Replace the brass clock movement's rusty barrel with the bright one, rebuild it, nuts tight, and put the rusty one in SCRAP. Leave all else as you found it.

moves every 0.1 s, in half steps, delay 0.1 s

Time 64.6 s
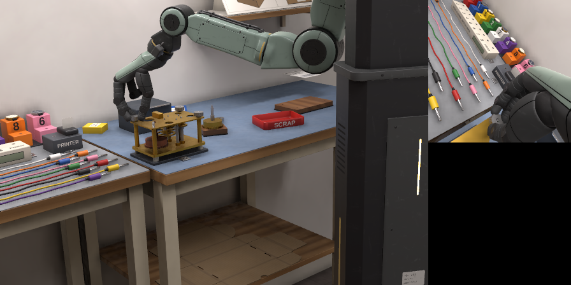C517 R443601650500600500405500531012t521541648i530574649m508571649r487551567e552559613

R498500499500440500500
R498500499500456500500
hold
hold
R498500499500500500500t498521493i499492498m500490496
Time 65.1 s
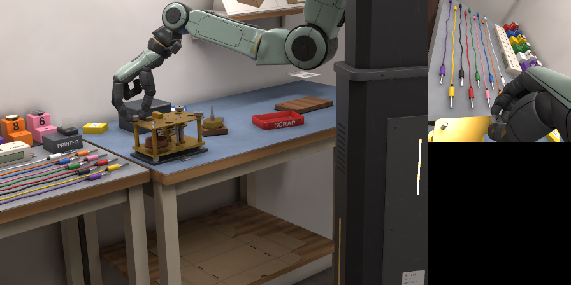C517 R443601650500600500400500495012t520541648i530574649m508571649r487551567e549557618

R498500499500498500500t499510497i500496499m500495498
R500500500500500500500t501500500i500501500m499500500
R498500499t501500500m500501500
R491500500t500500499
R483498498t500500499i500501500m500501500
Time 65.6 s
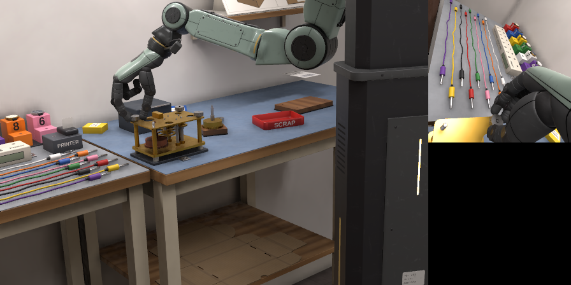C517 R443601650500600500400500495016t520538649i530575649m508572650r487551567e548557618

R485498499t500501499i500502500m500502500
Rt501499499i500506500m500507500r500499502
Rt500499499i500507500m500508500r500498506
Rr500499506
R498500504i500501500r500499507
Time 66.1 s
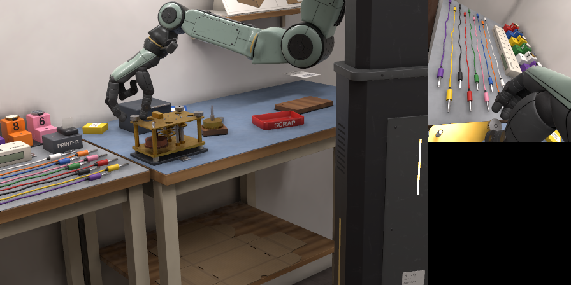C517 R441601650500600500400500495032t520529649i530581649m508580649r487550571e547556619

R491500516r500499506
R480498528r500499505
R466498520
R459500505t499506499
R464500483r500500501
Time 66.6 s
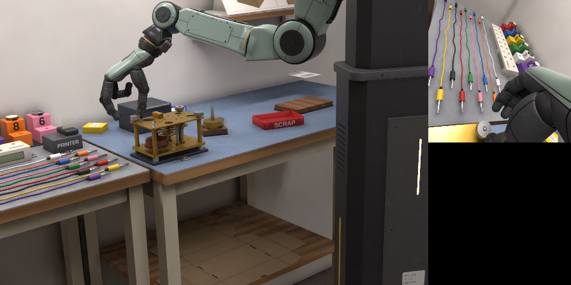C517 R436601654500600500400500495036t518526649i530581649m508581650r487549579e542554621

R476498464t502507499
R497498455t504504500i500500501
R519500460t504501501
R534500480t502498501
R539502499t501495501
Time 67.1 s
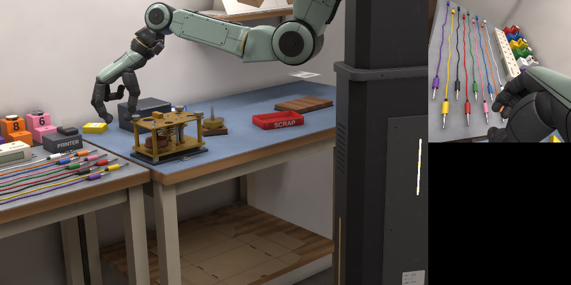C517 R434600645500600500400500495026t520536648i530582650m508581650r487549580e541555619

R534502521t499494501
R524500536t497493501
R504500543t495493501
R482500540t493497500
R466500525t494501500
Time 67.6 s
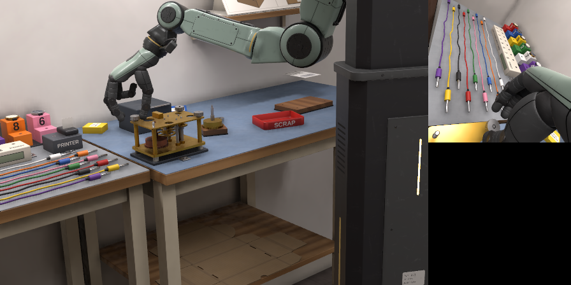C517 R440600652500600500400500495036t522526649i530581650m508581650r487549580e546556619

R459500505
R464500483t499504499
R478498465t501504499
R500496459t504504499
R519500460t506502500
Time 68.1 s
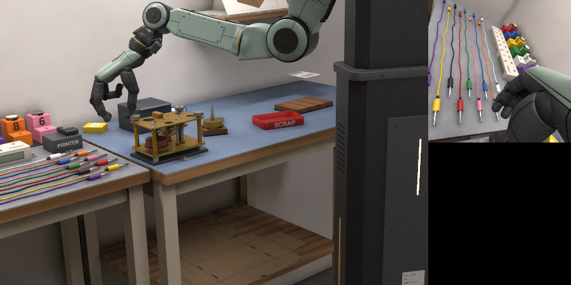C517 R431600650500600500400500495030t513532648i530581650m508581650r487549580e539553621

R536502476t506498501
R544502494t505495502
R539502517t503491502
R525502537t499491502
R505502544t497493501
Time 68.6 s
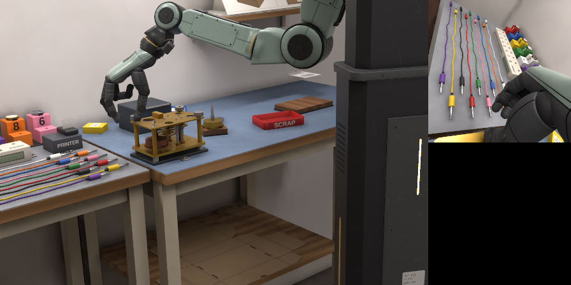C517 R439600647500600500400500495031t524532649i530581650m508581650r487549580e546556618

R484500541t495497500
R468500526t495501500
R459498505t496504499
R465498481t498506499
R479498463t501507499
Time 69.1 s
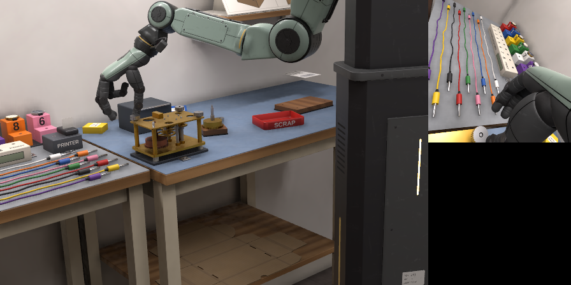C517 R433600654500600500400500495038t516524649i530581650m508581650r487549580e540554622

R498498458t504507499
R519500460t507504500
R536502476t507499501
R544502494t505496501
R539502517t503492502
